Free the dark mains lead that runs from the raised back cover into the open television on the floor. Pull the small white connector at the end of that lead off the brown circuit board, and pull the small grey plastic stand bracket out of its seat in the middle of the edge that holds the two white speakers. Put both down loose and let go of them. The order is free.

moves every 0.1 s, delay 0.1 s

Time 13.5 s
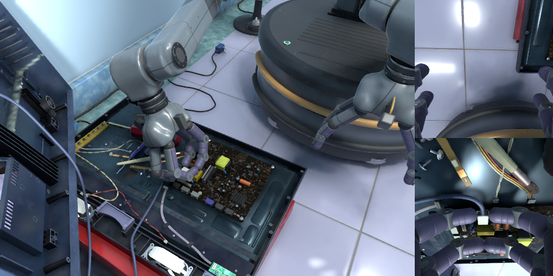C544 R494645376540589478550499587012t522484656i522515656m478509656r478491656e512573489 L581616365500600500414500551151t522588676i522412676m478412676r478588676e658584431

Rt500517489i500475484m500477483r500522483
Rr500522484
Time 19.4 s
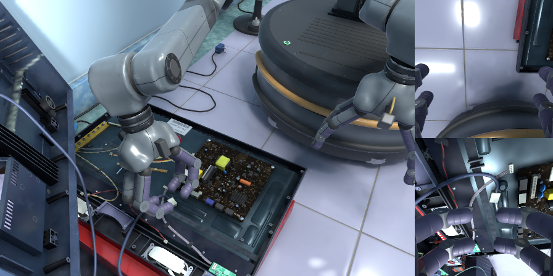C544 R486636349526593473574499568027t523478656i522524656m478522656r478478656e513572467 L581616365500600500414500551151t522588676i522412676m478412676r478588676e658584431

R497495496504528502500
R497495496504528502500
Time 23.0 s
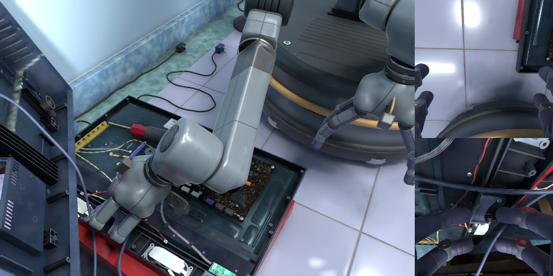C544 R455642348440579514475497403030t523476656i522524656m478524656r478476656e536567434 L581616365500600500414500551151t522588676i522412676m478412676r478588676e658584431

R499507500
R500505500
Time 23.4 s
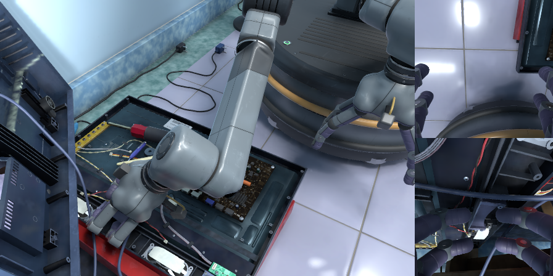C544 R454645348440579514474497403030t523476656i522524656m478524656r478476656e536566433 L581616365500600500414500551151t522588676i522412676m478412676r478588676e658584431

hold
Rt500503500i500498500m500498500r500502500
Rt500506500i500494500m500495500r500505500
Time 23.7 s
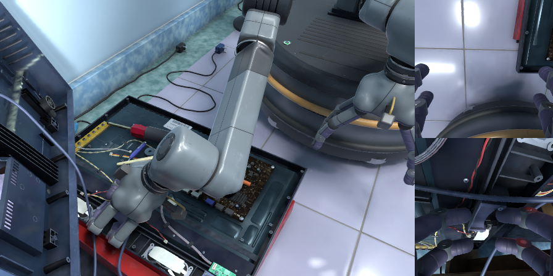C544 R454645348440579514474497403030t523476656i522524656m478524656r478476656e536566433 L581616365500600500414500551151t522588676i522412676m478412676r478588676e658584431

Rm500495500r500505500
Rt500504500i500494500m500495500r500505500
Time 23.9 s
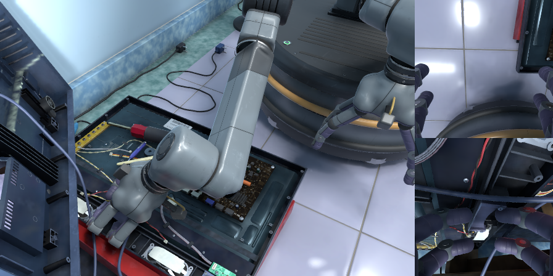C544 R454645348440579514474497403025t523478656i522523656m478523656r478478656e536566433 L581616365500600500414500551151t522588676i522412676m478412676r478588676e658584431

Rt500498500i500494500m500495500r500505500
Ri500494500m500495500r500505500
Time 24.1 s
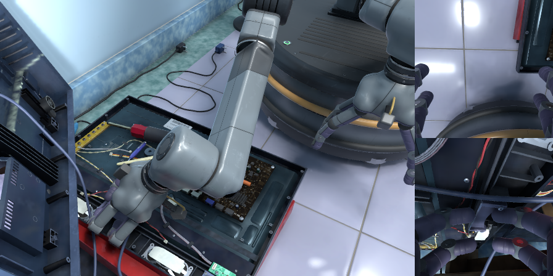C544 R454645348440579514474497403018t523481657i522518656m478519656r478481656e536566433 L581616365500600500414500551151t522588676i522412676m478412676r478588676e658584431

Ri500498500m500495500r500505500
Ri500500499m500495500r500505500
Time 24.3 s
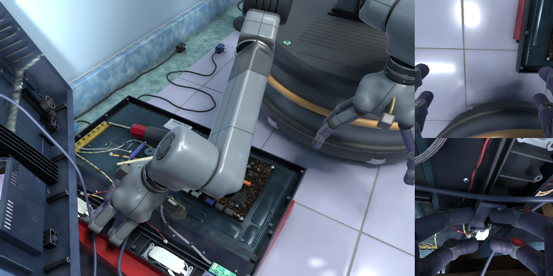C544 R454645348440579514474497403017t523479656i522515657m478516656r478484656e536566433 L581616365500600500414500551151t522588676i522412676m478412676r478588676e658584431

Ri500501499m500495500r500505500
Rm500495500r500505500
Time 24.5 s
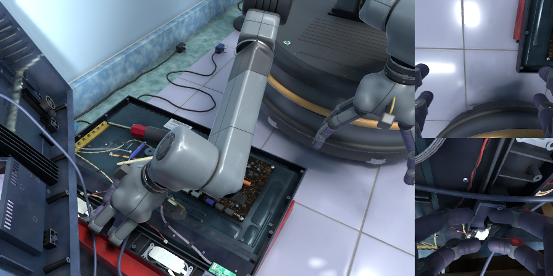C544 R454645348440579514474497403018t523478656i522516656m478513656r478487656e536566433 L581616365500600500414500551151t522588676i522412676m478412676r478588676e658584431

Rm500495500r500506500
Rt500503499i500498499m500499499r500502499
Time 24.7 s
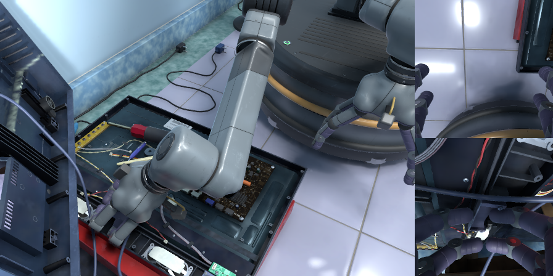C544 R454645348440579514474497403019t523478656i522517656m478510656r478490656e536566433 L581616365500600500414500551151t522588676i522412676m478412676r478588676e658584431

Rt500509496i500489495m500491494r500509494
Rt500515493i500481489m500483488r500516488
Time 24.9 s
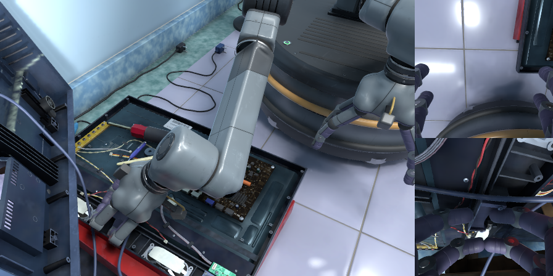C544 R454645348440579514474497403017t523480656i522516656m478509656r478492656e536566433 L581616365500600500414500551151t522588676i522412676m478412676r478588676e658584431

Rt500515492i500479487m500482487r500518487
Rt499516491i500477485m500481486r500519486
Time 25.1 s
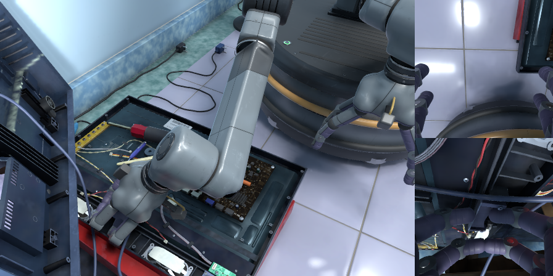C544 R454645348440579514474497404016t523481656i522516656m478507654r478493654e536566433 L581616365500600500414500551151t522588676i522412676m478412676r478588676e658584431

Rt499516490i500476484
hold
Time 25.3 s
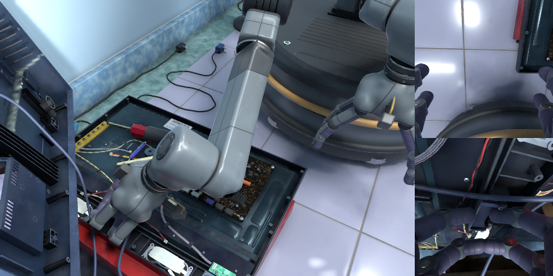C544 R454645348440579514473497404016t522481656i522516656m478507653r478493654e536566433 L581616365500600500414500551151t522588676i522412676m478412676r478588676e658584431

hold
R499498499
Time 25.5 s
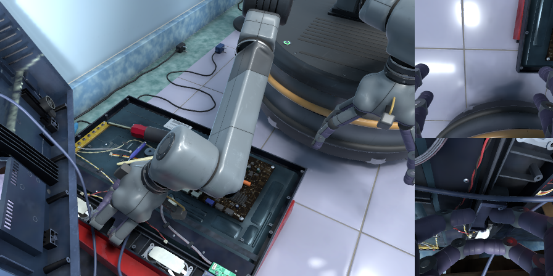C544 R454645348440579514473497404015t521481656i522516656m478507653r478493654e536566433 L581616365500600500414500551151t522588676i522412676m478412676r478588676e658584431

R499498499
R499496499
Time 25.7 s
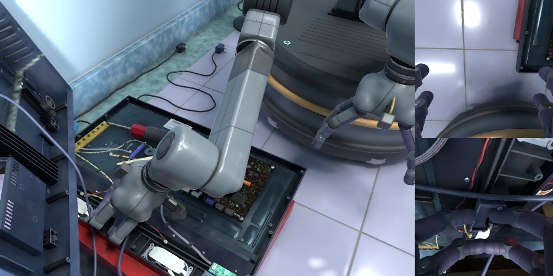C544 R454644348440579514473497404015t521481656i522515656m478507653r478493654e536566433 L581616365500600500414500551151t522588676i522412676m478412676r478588676e658584431

R499496500
R499495499500499500500
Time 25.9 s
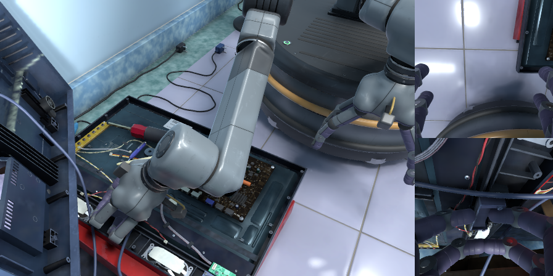C544 R454644348440579514473497404014t521482656i522515656m478507653r478493654e536567434 L581616365500600500414500551151t522588676i522412676m478412676r478588676e658584431

R500494499
R501494500
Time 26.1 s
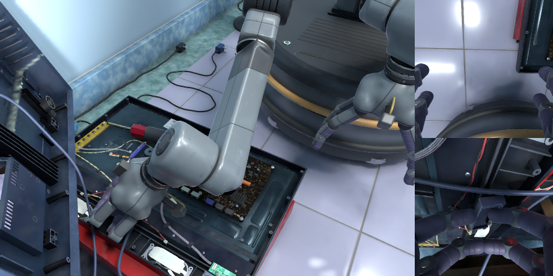C544 R454643348440579514474497404014t521482655i522515657m478507653r478493654e536567434 L581616365500600500414500551151t522588676i522412676m478412676r478588676e658584431

R501494500
R502496500
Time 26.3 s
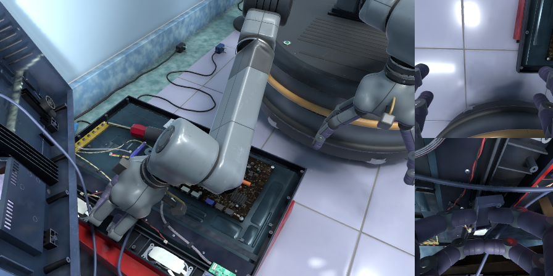C544 R455641348440579514474497403013t521483655i522515656m478507653r478493654e536567435 L581616365500600500414500551151t522588676i522412676m478412676r478588676e658584431

R503496500
hold
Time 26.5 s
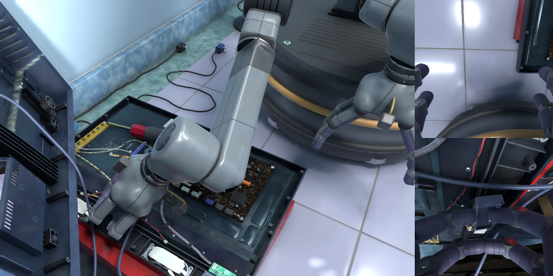C544 R455641348440579514474497403013t521483655i522515656m478507653r478493654e536567435 L581616365500600500414500551151t522588676i522412676m478412676r478588676e658584431

R501499500
hold
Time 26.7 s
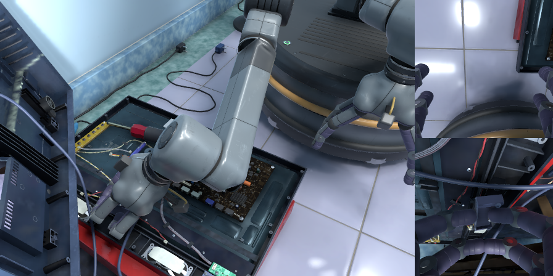C544 R455640348440579514474497403013t521483655i522515656m478507653r478493654e537568435 L581616365500600500414500551151t522588676i522412676m478412676r478588676e658584431

hold
R505495502t501513492i499479485m500483488r500518488
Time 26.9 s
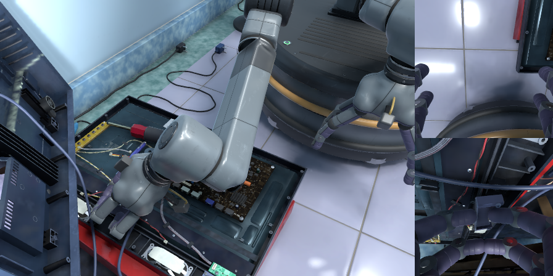C544 R456640348440579514474497403013t521483655i522515656m478507653r478493654e537568435 L581616365500600500414500551151t522588676i522412676m478412676r478588676e658584431

R512490503t501511493i499480486m500484490r500516489
R521486502t501510494i499482488m500486491r500515491
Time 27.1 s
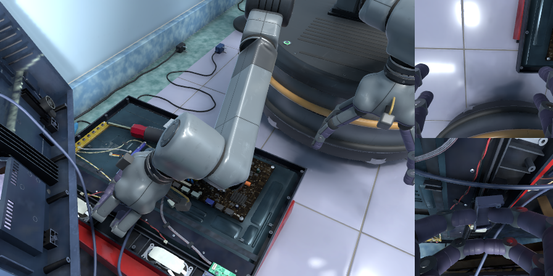C544 R458638349440579514474497403013t522483655i522515656m478507654r478493654e538569437 L581616365500600500414500551151t522588676i522412676m478412676r478588676e658584431

R528485501499499500500i499483488m500487492r500514491
R535489498498499501500t500509495i499484489r500513492
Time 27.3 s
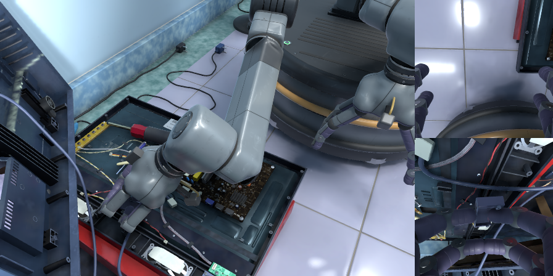C544 R462635349440579513475497403013t523483655i522515656m478507654r478493654e540570438 L581616365500600500414500551151t522588676i522412676m478412676r478588676e658584431

R538495494497498501500i499484489m500488493r500512492
R539500491496498501500i499484490e513507510
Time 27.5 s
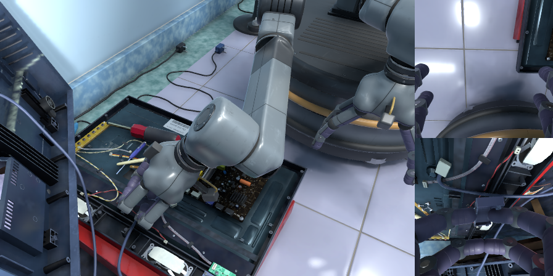C544 R471633348440579510476494403013t523483655i522515656m478507654r478493654e545573441 L581616365500600500414500551151t522588676i522412676m478412676r478588676e658584431

R537505491496498501500i499485490r500512493e509505510
R531511493497498501500t500508495i499485490m500489493e505503507
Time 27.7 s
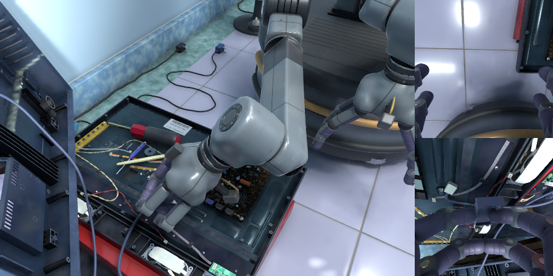C544 R481634346439579506478490403013t523483655i522515656m478507654r478493654e549575445 L581616365500600500414500551151t522588676i522412676m478412676r478588676e658584431

R524516494i499485490e498502504
R513519497i499485490r500511493e495501501
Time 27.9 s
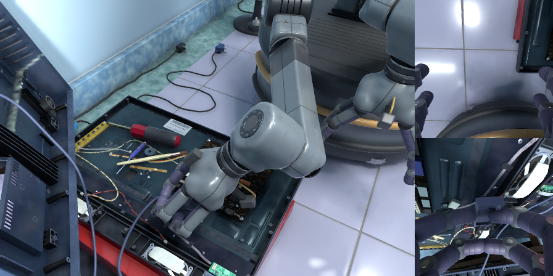C544 R487638344438578504479489403013t523483655i522515656m478507654r478493654e549575445 L581616365500600500414500551151t522588676i522412676m478412676r478588676e658584431

R505518499i499485490e498499499
R501514500
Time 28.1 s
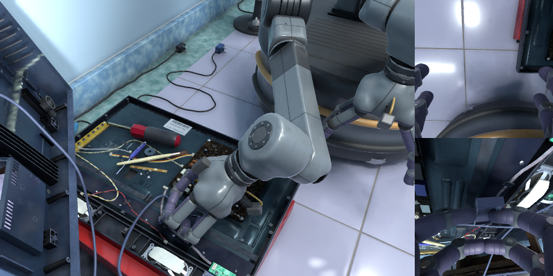C544 R488642344438578505479489403013t523483655i522515656m478507654r478493654e548575445 L581616365500600500414500551151t522588676i522412676m478412676r478588676e658584431

R501509501
R500505501500499499500
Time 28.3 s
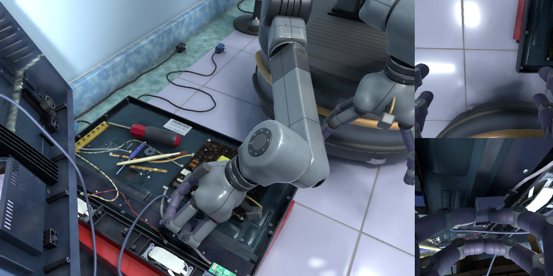C544 R488644344438578505479489403013t523483655i522515656m478507654r478493654e548575445 L581616365500600500414500551151t522588676i522412676m478412676r478588676e658584431

hold
hold
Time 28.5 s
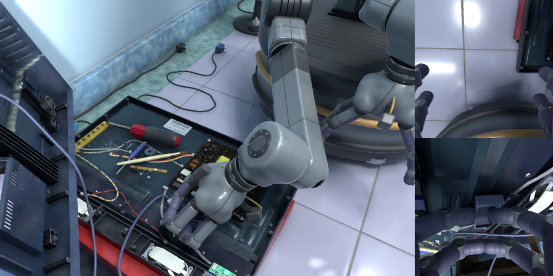C544 R488644344439579504480489403013t523483655i522515656m478507654r478493654e548575445 L581616365500600500414500551151t522588676i522412676m478412676r478588676e658584431

R500500500
Rt500506497i499489493m500492495r500509495
R500501500t500502499i500496498m500497499r500503499
